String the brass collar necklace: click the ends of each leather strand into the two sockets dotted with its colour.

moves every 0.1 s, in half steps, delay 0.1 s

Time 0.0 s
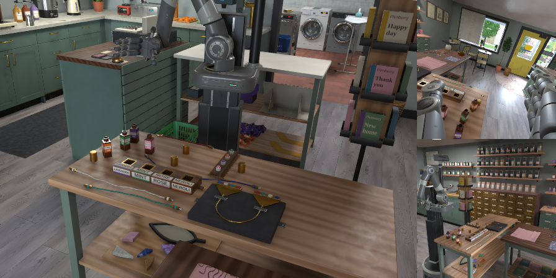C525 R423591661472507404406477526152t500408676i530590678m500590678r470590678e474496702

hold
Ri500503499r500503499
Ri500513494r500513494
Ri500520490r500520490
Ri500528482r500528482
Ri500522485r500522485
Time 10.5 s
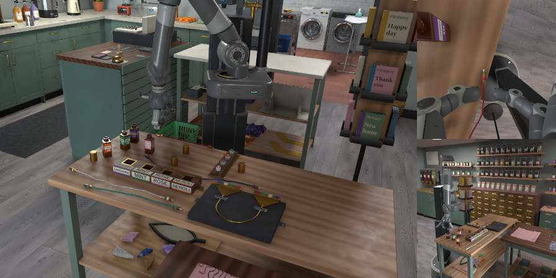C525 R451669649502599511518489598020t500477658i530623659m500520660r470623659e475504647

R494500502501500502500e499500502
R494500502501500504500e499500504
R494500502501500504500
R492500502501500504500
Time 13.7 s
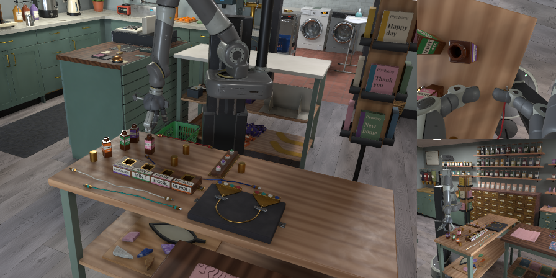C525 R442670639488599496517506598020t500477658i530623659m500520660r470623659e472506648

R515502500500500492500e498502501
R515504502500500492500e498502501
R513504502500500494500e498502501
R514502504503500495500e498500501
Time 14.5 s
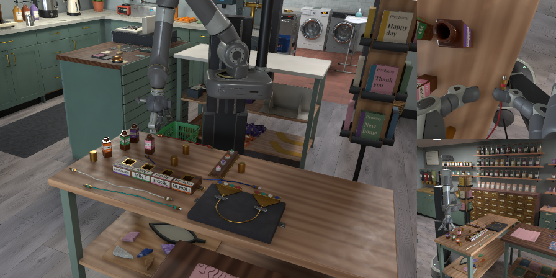C525 R448672640497600497517503598020t500477658i530623659m500520660r470623659e472506647

R507500510505500496500e498500501
R505502511505500496500e498502499
R507502510505500496500e498502499
R505500511
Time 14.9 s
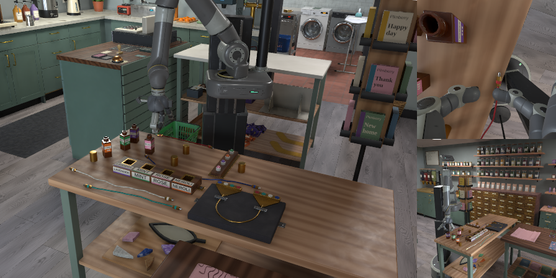C525 R450672643501600501517499599020t500477658i530623659m500520660r470623659e471507648

R503500512504500499500e500500500
R503500512506500498500e499502498
R503500510506502498500e499502498
R501500510504502501500e499500498
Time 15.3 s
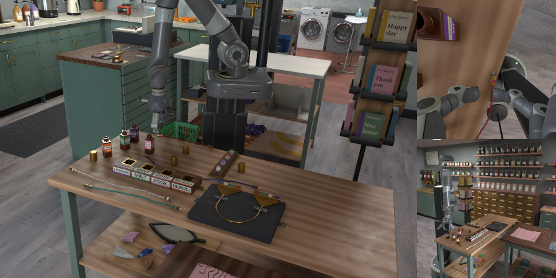C525 R451672645502600504517496598020t500477658i530623659m500520660r470623659e471507648

R501500510504500501500e499500498
R500500508504500499500e499502498
R500500506504500499500e499502498
R500500506
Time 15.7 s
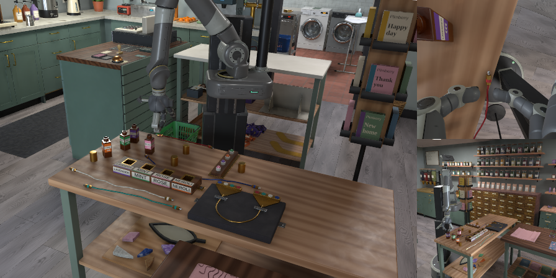C525 R451672648502600508518492598020t500477658i530623659m500520660r470623659e471507648

R500500506502500501500e500500500
R500500506e499500498
R501500502502500499500e499500498
R501500502502500499500
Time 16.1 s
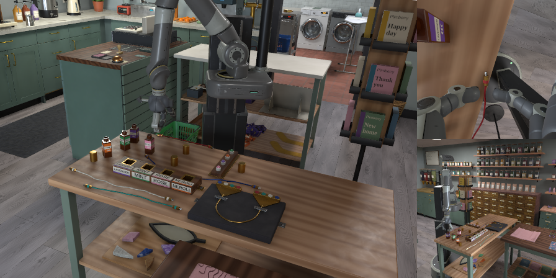C525 R451672649502600509518490598020t500477658i530623659m500520660r470623659e471507648

hold
hold
hold
R500502500
R500508500
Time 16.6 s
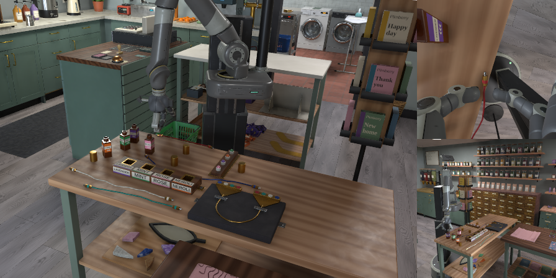C525 R451672649502599510518490598020t500477658i530623659m500520660r470623659e471507647

R500512500
R500512500
R500510500
R500510500
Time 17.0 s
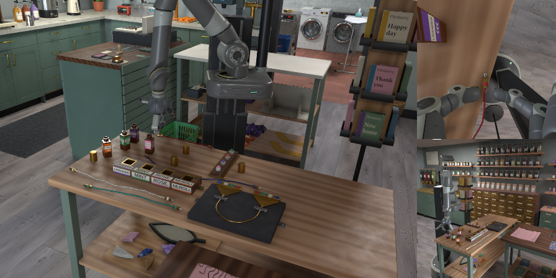C525 R451675649502599510518490598020t500477658i530623659m500520660r470623659e469509646

R500510500
R500510500
R500512500
R502512499
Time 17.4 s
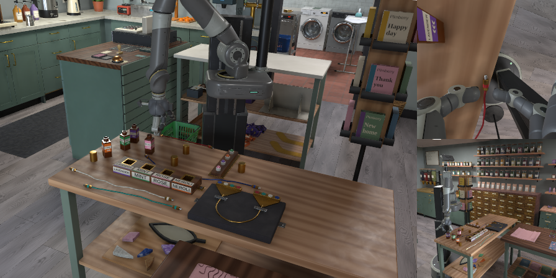C525 R451677649502599510518490598020t500477658i530623659m500520660r470623659e467511644

R502510499
R500510500
R500510500
R500510500
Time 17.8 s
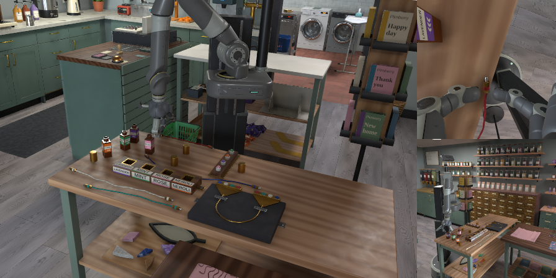C525 R451680649502599510518490598020t500477658i530623659m500520660r470623659e465513643

R500508500
R500508500
R500508500
R500508500
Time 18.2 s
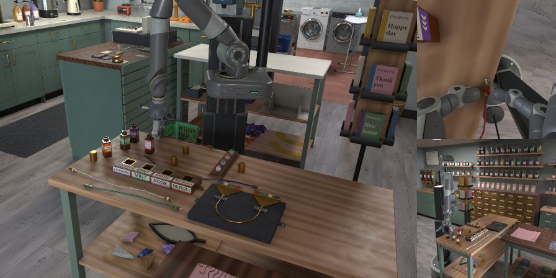C525 R451682649502599510518490598020t500477658i530623659m500520660r470623659e464515641

R500508500
R500510500
R501498502t500499501
R501496502
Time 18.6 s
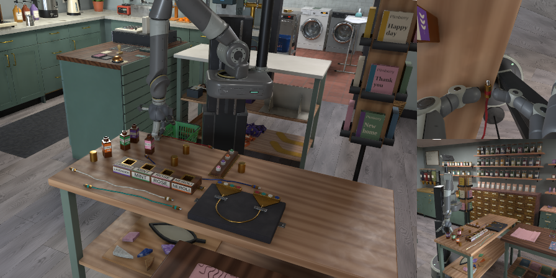C525 R451683649502599510518490598019t500478656i530623659m500520660r470623659e463516640

hold
hold
hold
hold
hold
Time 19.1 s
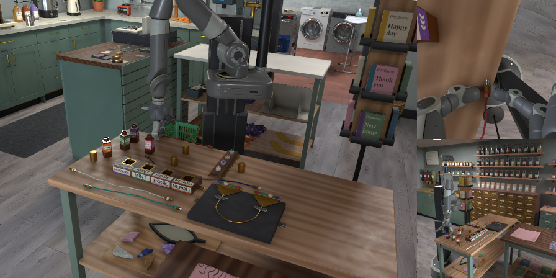C525 R451682649502599510518490598020t500477658i530623659m500520660r470623659e463515640

R502498499
hold
hold
Rt500504500i500502498m500496500r500502498
Rt500505500m500495500
